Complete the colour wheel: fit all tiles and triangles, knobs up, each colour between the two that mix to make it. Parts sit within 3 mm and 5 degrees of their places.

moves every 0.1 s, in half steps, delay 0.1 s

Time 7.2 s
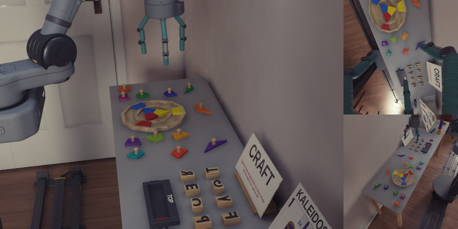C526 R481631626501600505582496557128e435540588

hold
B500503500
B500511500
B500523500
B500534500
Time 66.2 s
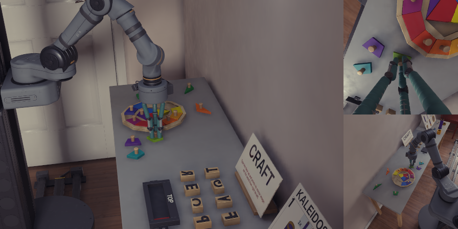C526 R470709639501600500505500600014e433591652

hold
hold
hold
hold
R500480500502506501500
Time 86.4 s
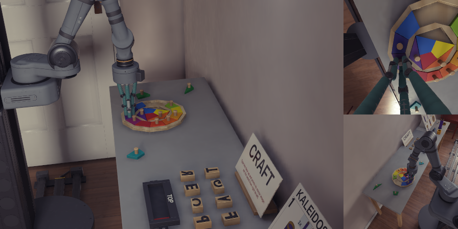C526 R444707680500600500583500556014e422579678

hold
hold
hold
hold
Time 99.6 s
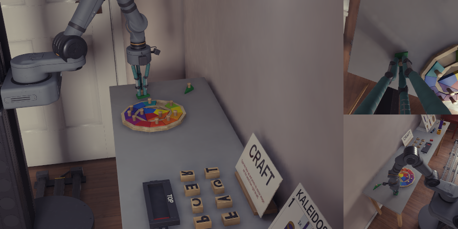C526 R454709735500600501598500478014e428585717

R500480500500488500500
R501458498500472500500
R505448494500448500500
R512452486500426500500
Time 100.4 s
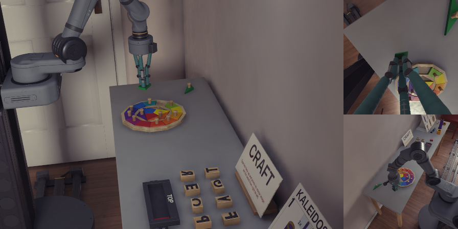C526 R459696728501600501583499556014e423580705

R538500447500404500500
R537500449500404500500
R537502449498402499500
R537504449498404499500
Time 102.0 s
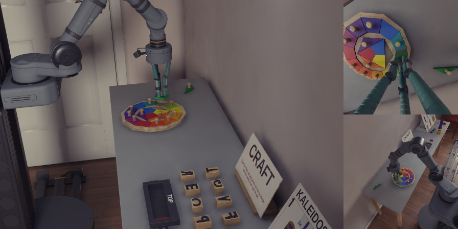C526 R475698705501600501456500590014e432586691

hold
hold
R500510500500498500500
R499522502
R499526502500498500500
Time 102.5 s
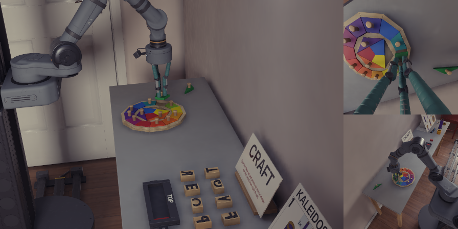C526 R475700705500600501455500589014e433587692

R499522502
R500518500
R500516500
R500514500
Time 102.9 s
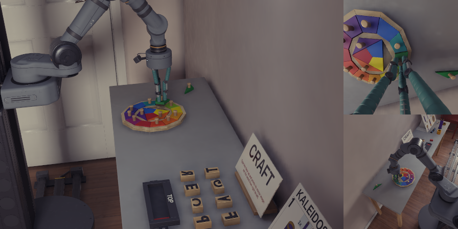C526 R475704706500600500455500589014e435588692

R500512500
R500508500
hold
hold
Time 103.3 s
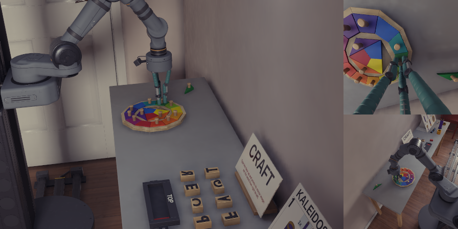C526 R475707706500600500455500589014e436590693

R500500500500500500511
hold
hold
hold
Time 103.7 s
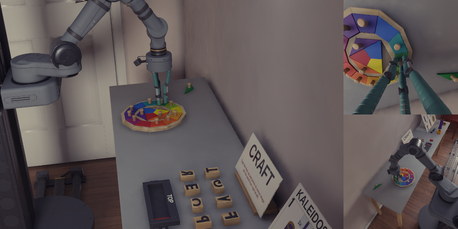C526 R475707706501600501455500589024e436590693

hold
hold
R500480500500500500505
R501460503500502500500
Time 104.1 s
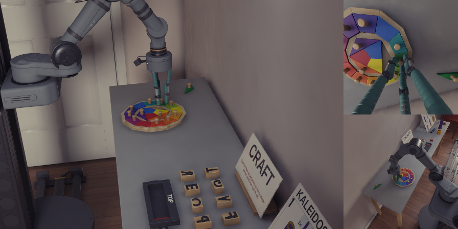C526 R475707706501600501455500589025e436590693

R510456512500504500500
R519466525500508500500
R537480547499508502500
R552488571499508502500
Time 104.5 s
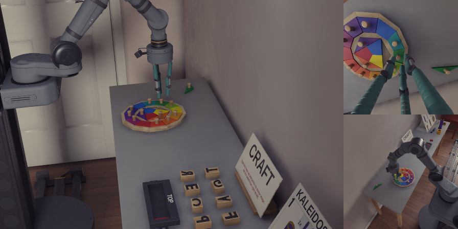C526 R477698708501600501458500591030e433587693

R563494585500508500500
R567498589499508497500
R569502590499508497500
R567504589501508498500
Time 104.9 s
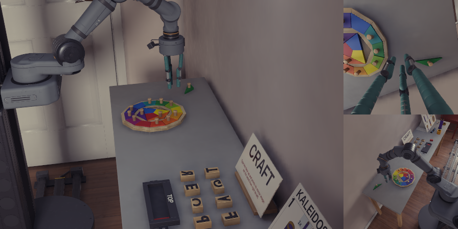C526 R489696725500600500464500593030e441594706

R562506582501508498500
R553508569501506498500
R538508550501504498500
R525506530
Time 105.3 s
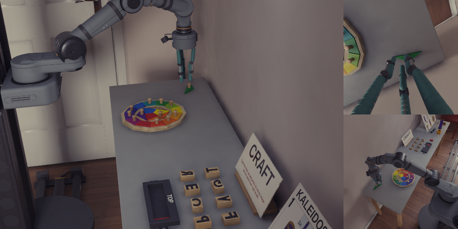C526 R501698743499600500469499595030e450609720

R513508513
R505510503
R503506499
R502504501
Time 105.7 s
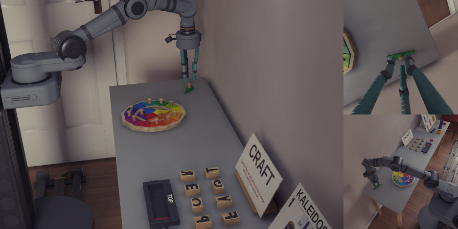C526 R504700747499600500470499595030e452615723

hold
hold
hold
hold
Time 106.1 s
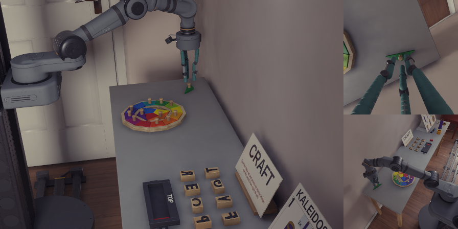C526 R505700747500600501470499595030e452615723

R500512500
R500524500500502500493
R500532500
R500534500
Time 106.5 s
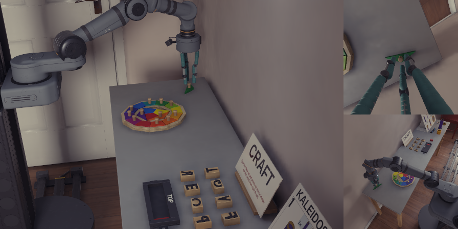C526 R505704747500600501470499596027e453616723

R500528500
R500520500
R500510500
R500504500
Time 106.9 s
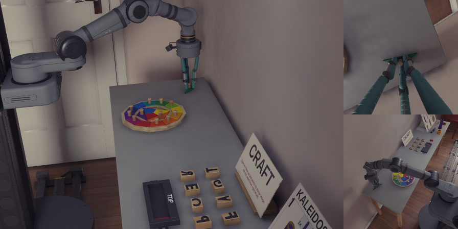C526 R505709747500600501470499596023e453618723

hold
R500504500500500500490
R500504500500500500490
R500504500500500500490
R502504501500500500483
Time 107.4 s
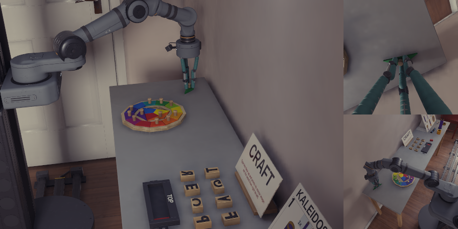C526 R505709747500600501470499596017e453618723

hold
hold
hold
hold
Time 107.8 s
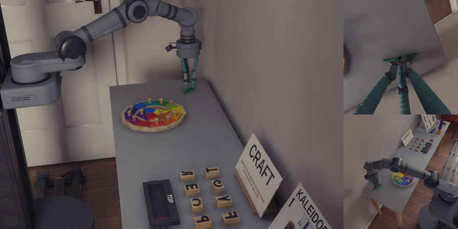C526 R505709747500600501470499596014e453618723

R502482501500492500500
R501460498500482500500
R493446487500466500500
R480448472500452500500
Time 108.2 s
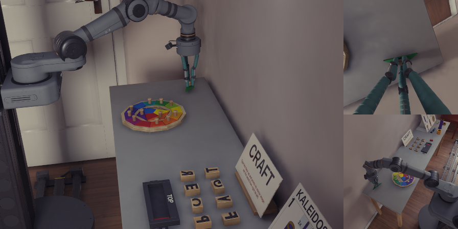C526 R505705747500600501464499593014e453616723

R466460447500446500500
R452470427499442502500e465434436
R442482415499440502500
R438490409499438502500
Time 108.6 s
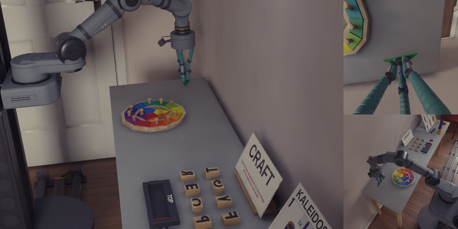C526 R498696737501600501431500572014e447603713

R436496408501440503500
R436500408498440504500
R436504405498440504500
R438506409499440502500
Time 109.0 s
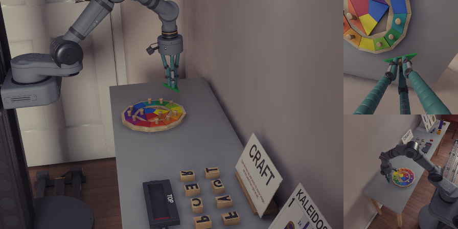C526 R485695717501600501406501534014e437591697

R445506417499446502500
R453506429499454502500
R466504452499466502500
R479502471499480502500
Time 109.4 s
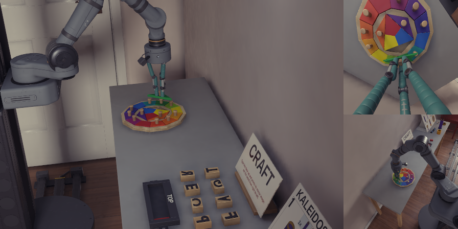C526 R472696697501600501400501491014e428584683

R491504487499492502500
R499508497
R500510500
R500506500
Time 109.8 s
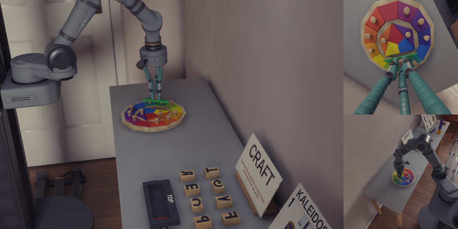C526 R471697694500600501401500485014e428584682

hold
R500502500
hold
hold
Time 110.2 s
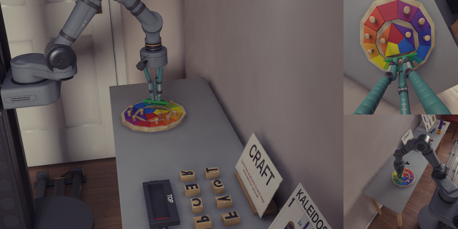C526 R471698694500600501401500485014e428585682

hold
R500512500
R503524499
R501528498
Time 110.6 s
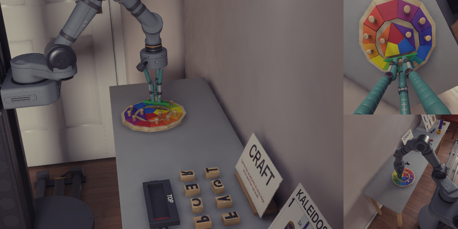C526 R471700694500600501401500485014e429585682

R500522500
R499518502
R500516500
R500514500
